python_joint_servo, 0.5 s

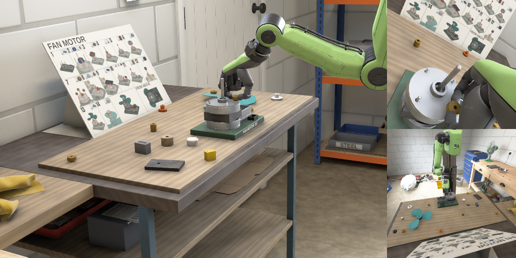R joints 5 19 112 -84 33, 495 -291 98, 1 0 -100, 88 -48 0, 8, tips 17 31 107, 18 63 109, 6 44 70, -10 42 62. Torso joints 790. Base. Camera 187 1241 491, 26 -92 -29, -97 -26 -4
arm.servo_j([0.088, 0.330, 1.951, -1.472, 0.571])
arm.gripper.move(0.008)
arm.move_thumb(0.017, 0.031, 0.107)
arm.move_index(0.018, 0.063, 0.109)
arm.move_middle(0.006, 0.044, 0.070)
arm.move_ring(-0.010, 0.042, 0.062)
torso.move(0.790)
base.move(0.000, 0.000, 0.000)

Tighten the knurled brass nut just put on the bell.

arm.servo_j([0.088, 0.332, 1.949, -1.473, 0.574])
arm.gripper.move(0.013)
arm.move_thumb(0.018, 0.028, 0.106)
arm.move_index(0.017, 0.068, 0.108)
arm.move_ring(-0.010, 0.042, 0.061)
base.move(0.000, 0.000, -0.001)
